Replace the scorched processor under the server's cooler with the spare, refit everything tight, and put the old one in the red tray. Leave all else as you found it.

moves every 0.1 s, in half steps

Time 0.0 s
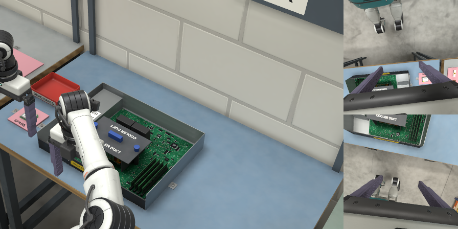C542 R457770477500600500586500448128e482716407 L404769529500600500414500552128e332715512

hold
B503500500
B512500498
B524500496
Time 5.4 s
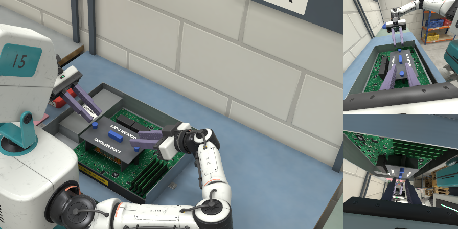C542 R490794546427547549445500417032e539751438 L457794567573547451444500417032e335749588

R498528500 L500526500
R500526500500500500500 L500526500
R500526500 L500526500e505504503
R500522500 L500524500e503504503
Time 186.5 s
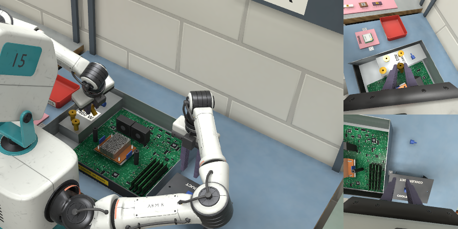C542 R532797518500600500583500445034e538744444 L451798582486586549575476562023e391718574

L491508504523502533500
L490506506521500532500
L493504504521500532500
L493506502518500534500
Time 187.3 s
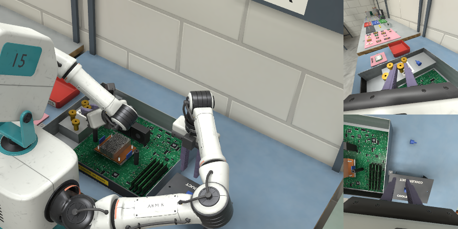C542 R532797518500600500583500445034e538744444 L448800584449551570581500559023e420727558

L500514500
L500516502500500500500
L500516500
L500510500
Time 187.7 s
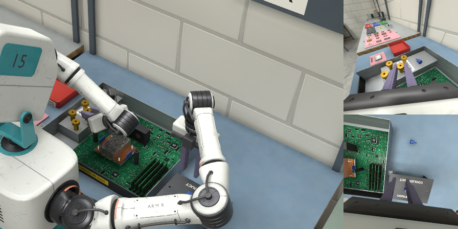C542 R532797518500600500583501445034e538744444 L448804584449550570581500559023e422730558

hold
hold
hold
hold
L500504498
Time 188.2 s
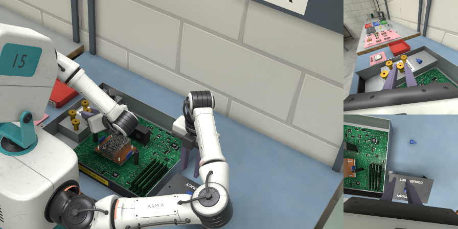C542 R532797518500600500583501445034e538744444 L448804584449550570581500559023e422731558

L500506498
L500508500
L500508500
L500506500
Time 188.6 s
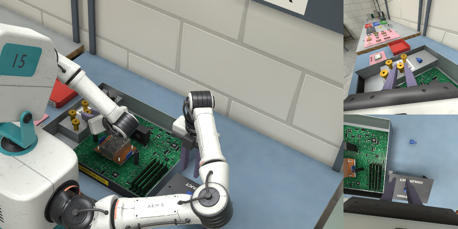C542 R532797518500600500583501445034e538744444 L448805584449550570581500559023e423731558

hold
hold
L500500500500500500500
hold
hold
hold
L500500500500500500513
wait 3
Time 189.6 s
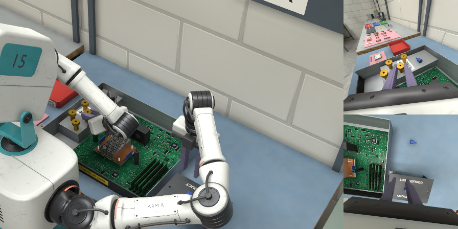C542 R532797518500600500583501445034e538744444 L448805584449549570581500559023e423731558

hold
hold
hold
hold
R500500500500500500540 L500486500498500500500
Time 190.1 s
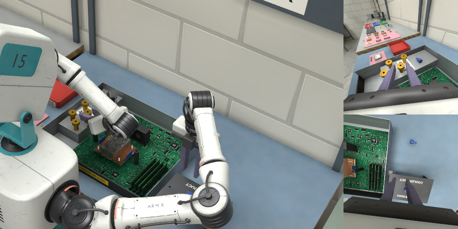C542 R532797518500600500583501445034e538744444 L448805584449549570581500559036e423731558

R500500500500500500540 L500472500
R500500500500500500540 L500464500
R500500500500500500540 L500462500497504503500
R500500500500500500540 L502470500477520519500e481476501
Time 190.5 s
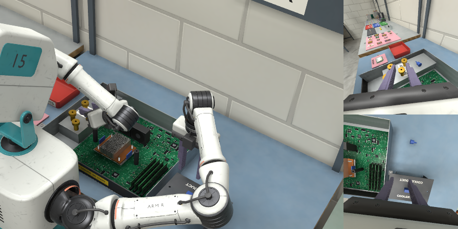C542 R532797518500600500583501445062e538744444 L448798584449550570581501558036e420727558

R500500500500500500540 L500480498454534536500e474470504
R500500500500500500540 L496486499446544542500e469470509
R500500500500500500531 L491490502446548542500e464470511
L487494503448550540500e462474513
